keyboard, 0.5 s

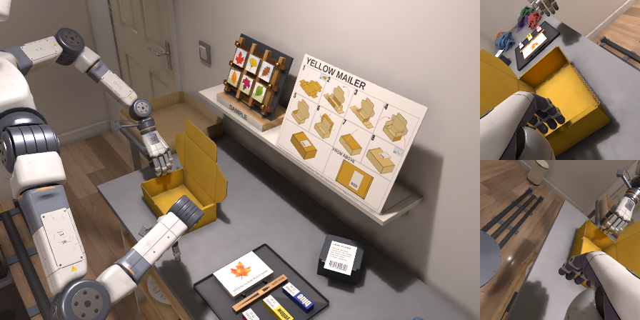R -205 942 904, 0 100 -1, -51 1 86, 86, tips 15 -4 124, 21 97 125, 5 98 126, -13 98 121, -27 96 107. L -316 984 1327, 1 100 0, -56 0 83, 50, tips 15 -14 124, 21 -79 126, 4 -79 126, -12 -80 122, -27 -82 109. Base. Camera 1899, 0 58 81, 100 1 0

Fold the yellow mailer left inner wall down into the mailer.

L> a1 f19 w1
